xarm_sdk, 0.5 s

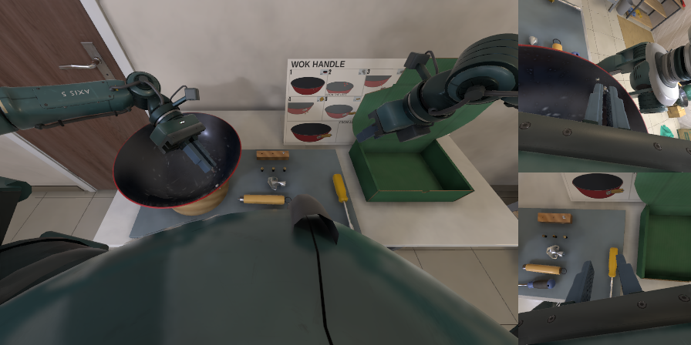R 469 -172 1056, 37 19 -91, 46 -89 0, 34. L 335 188 1013, -40 -72 -57, -90 17 41, 8. Base. Head 12 55. Camera 100 15 1365, 56 12 -82, 21 -98 0
right.set_servo_cartesian([469.1, -171.8, 1055.7, 179.8, -24.8, 27.6])
right.set_gripper_position(260)
left.set_servo_cartesian([335.1, 187.9, 1013.1, 144.1, -45.6, -73.5])
left.set_gripper_position(58)
base.move(0.0, 0.0, 0.0)
head.move(12.0, 55.1)

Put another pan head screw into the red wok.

right.set_servo_cartesian([469.2, -172.0, 1055.5, 179.8, -24.8, 27.6])
left.set_servo_cartesian([306.8, 192.1, 994.9, 145.3, -50.2, -79.5])
left.set_gripper_position(1)
base.move(-0.2, 0.0, 0.0)
